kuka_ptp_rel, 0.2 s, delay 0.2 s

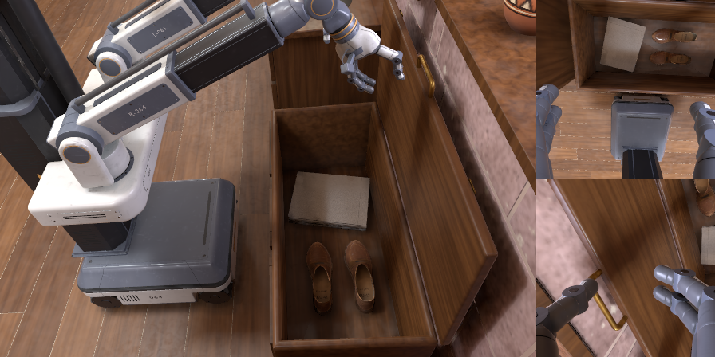R joints -4 114 203 -4 -79 -155, 761 -136 932, 57 -3 -82, -76 36 -54, 55, tips 0 -36 145, 12 36 147, -12 36 147. L joints -1 115 245 0 -115 91, 653 155 918, 0 0 -100, 0 -100 0, 126, tips 0 75 145, 12 -74 147, -12 -74 147. Torso joints 373. Camera 561 -920 1528, -8 65 -76, 99 0 -10

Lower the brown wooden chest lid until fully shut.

R: PTP_REL {A1 -1.88, A2 -0.77, A3 7.5, A4 -1.83, A5 3.75, A6 -4.04}
